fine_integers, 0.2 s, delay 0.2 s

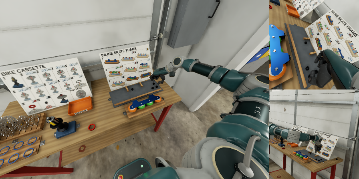R 529 -385 95, 0 1 -100, 76 65 0, 15, tips 17 26 106, 17 68 108, 6 44 74, -10 40 66, -21 39 59. Base. Head -23 48. Camera 125 -36 576, 62 -26 -74, -39 -92 0
52910,-38491,9515,-13083,-28501,-125,1522,1691,2553,10646,1715,6793,10768,626,4357,7413,-982,4020,6559,-2140,3900,5905,0,0,0,-3957,8349

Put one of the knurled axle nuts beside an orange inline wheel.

54937,-41556,4204,-10540,-29552,-53,1579,1699,2485,10632,1719,6802,10803,624,4324,7434,-988,4034,6609,-2120,3900,5955,-3,4,1,-3935,8347
